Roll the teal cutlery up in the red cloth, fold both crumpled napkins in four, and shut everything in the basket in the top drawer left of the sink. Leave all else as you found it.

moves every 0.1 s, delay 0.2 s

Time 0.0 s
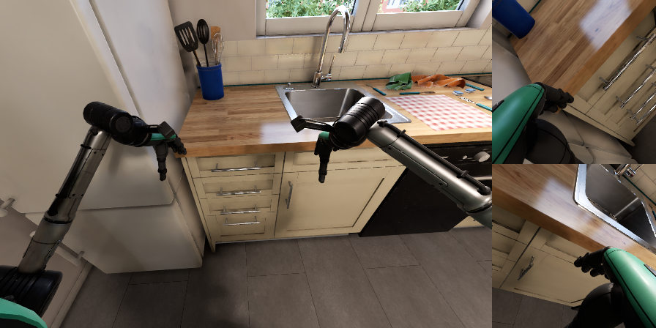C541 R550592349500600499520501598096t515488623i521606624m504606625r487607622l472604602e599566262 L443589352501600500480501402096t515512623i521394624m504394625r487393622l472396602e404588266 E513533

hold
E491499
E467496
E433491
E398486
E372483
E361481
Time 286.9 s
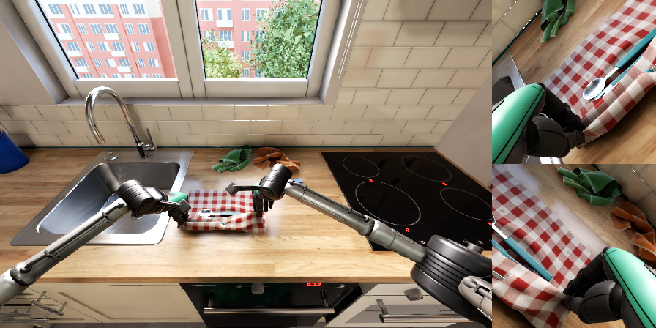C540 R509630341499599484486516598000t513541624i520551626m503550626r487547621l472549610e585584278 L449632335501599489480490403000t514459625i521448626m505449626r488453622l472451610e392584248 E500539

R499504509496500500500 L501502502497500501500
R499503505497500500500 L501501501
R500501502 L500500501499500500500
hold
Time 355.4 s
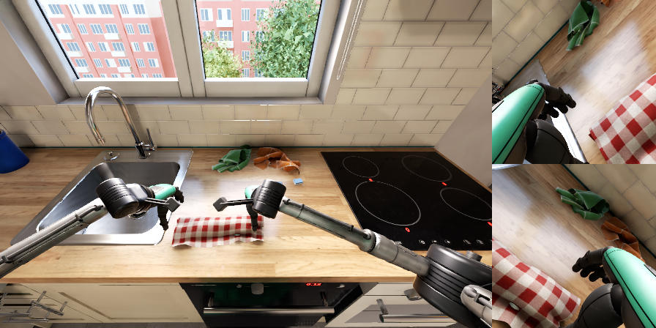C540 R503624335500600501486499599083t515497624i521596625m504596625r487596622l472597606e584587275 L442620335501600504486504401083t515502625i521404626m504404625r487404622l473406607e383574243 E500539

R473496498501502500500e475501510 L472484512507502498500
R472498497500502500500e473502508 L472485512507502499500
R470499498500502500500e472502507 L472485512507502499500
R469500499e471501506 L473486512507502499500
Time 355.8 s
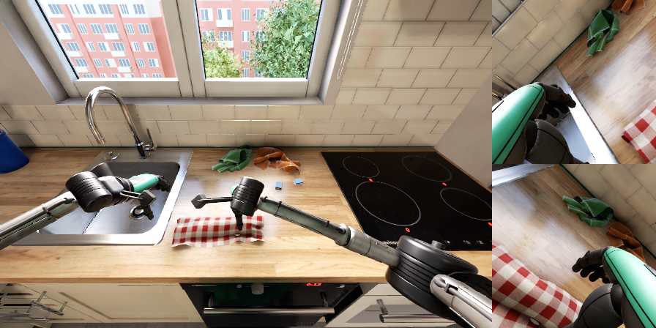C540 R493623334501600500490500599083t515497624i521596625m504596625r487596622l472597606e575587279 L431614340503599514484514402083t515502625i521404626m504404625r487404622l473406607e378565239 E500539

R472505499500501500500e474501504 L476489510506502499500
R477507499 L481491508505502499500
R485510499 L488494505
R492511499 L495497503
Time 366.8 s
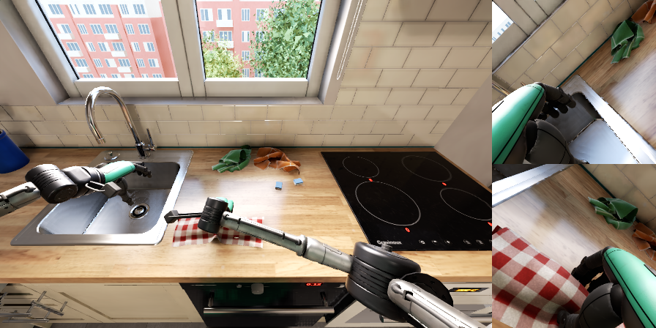C540 R476637334500600500492500600034t515520624i521569625m504570625r488565622l472566610e559591279 L416607347505597525480526405083t515502625i521404626m504404625r487404622l473406607e374553236 E500539

R500498501t500507499r500498500
Rl500499500
R500499501i500496500
Rt500506499m500497500r500498499
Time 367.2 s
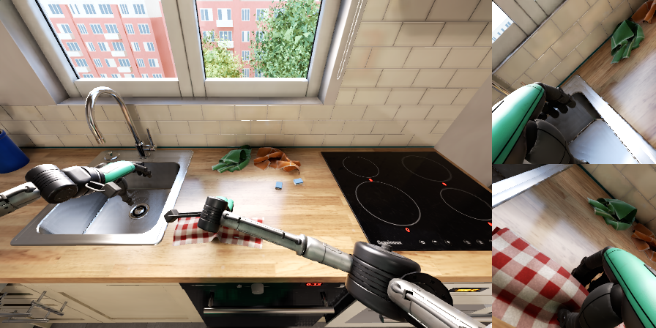C540 R476637334500600500492500600030t515522624i521567625m504569625r488564622l472565610e559591279 L416607347505597525480526405083t515502625i521404626m504404625r487404622l473406607e374553236 E500539

Rt500507499l500499500
Ri500496499r500498500
Rt500508499m500497499r500498500l500498500
Ri500495499
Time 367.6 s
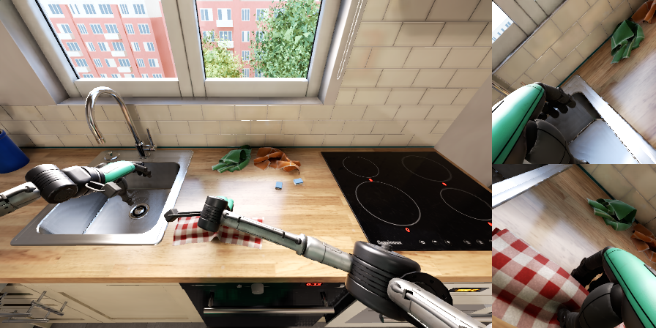C540 R476637335500600500492499600030t516522624i521567625m504568625r488563622l472564610e558591279 L416607347505597525480526405083t515502625i521404626m504404625r487404622l473406607e374553236 E500539

hold
Rm500497499r500498500
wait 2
Rm500497499
Rt500508499i500496499r500497499
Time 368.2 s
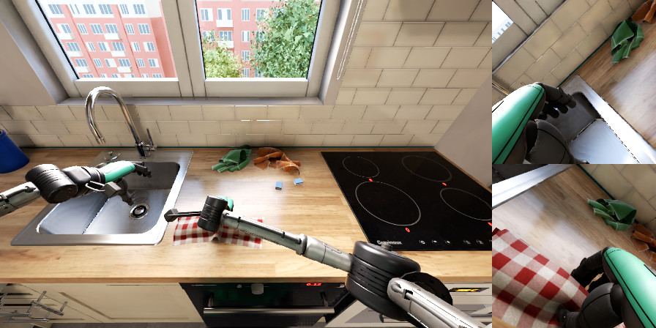C540 R476637335500600501492499600030t516522624i521566625m504567625r487563622l472563610e558591279 L416607347505597525480526405083t515502625i521404626m504404625r487404622l473406607e374553236 E500539

hold
Rt500509498
Ri500495499
hold
Rm500497500
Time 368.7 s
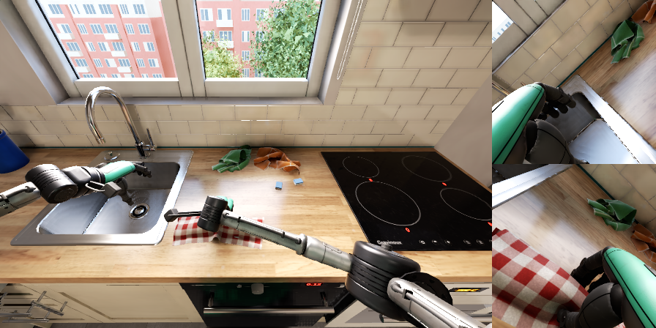C540 R476637335500600501492499600030t516522625i521566625m504567625r487562622l472563610e558591279 L416607347505597525480526405083t515502625i521404626m504404625r487404622l473406607e374553236 E500539

hold
hold
Rm500497499
hold
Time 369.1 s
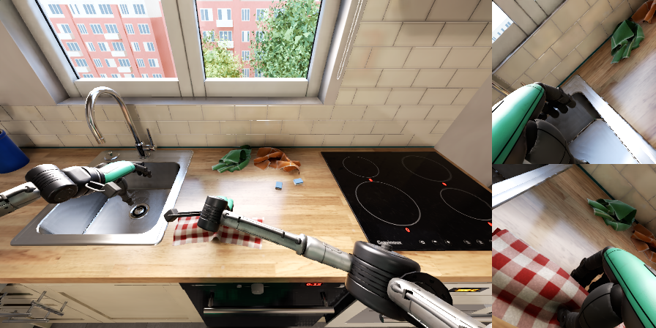C540 R476637335500600501492499600029t516522624i521565625m504567626r487561622l472563610e558591279 L416607347505597525480526405083t515502625i521404626m504404625r487404622l473406607e374553236 E500539

Rl500499500
hold
hold
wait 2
Rt500508499
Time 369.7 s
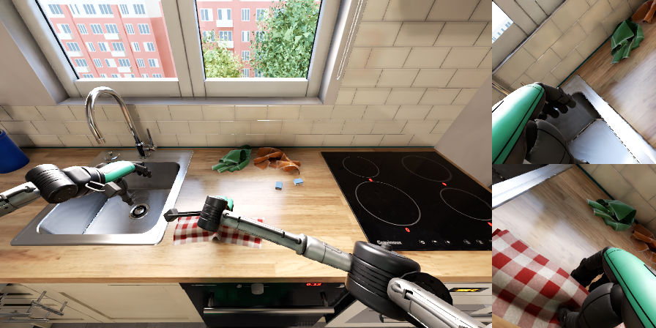C540 R476636335500600501492499600028t516523624i521565625m504566625r487561622l472562610e558591279 L416607347505597525480526405083t515502625i521404626m504404625r487404622l473406607e374553236 E500539

hold
hold
hold
Rt500508499
Rm500497499
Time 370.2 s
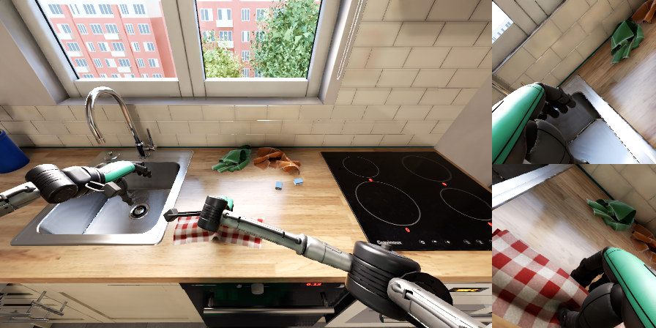C540 R476636335500600501492499600027t516523624i521565625m504566625r487560622l472562610e558591279 L416607347505597525480526405083t515502625i521404626m504404625r487404622l473406607e374553236 E500539

Rr500499500
Ri500496499
hold
hold
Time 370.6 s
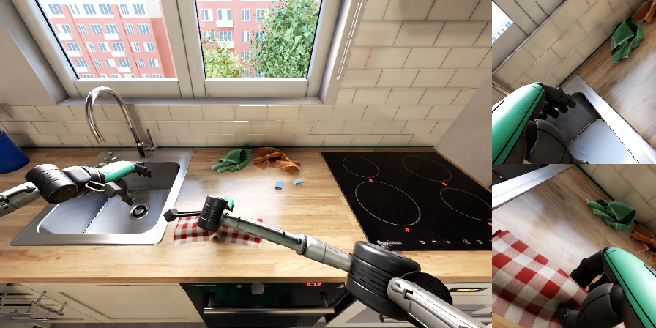C540 R476636335499600501492499600026t516524624i521564625m504566625r487560621l472562610e558591279 L416607347505597525480526405083t515502625i521404626m504404625r487404622l473406607e374553236 E500539

hold
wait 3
R501501500
R501499500
R501497500
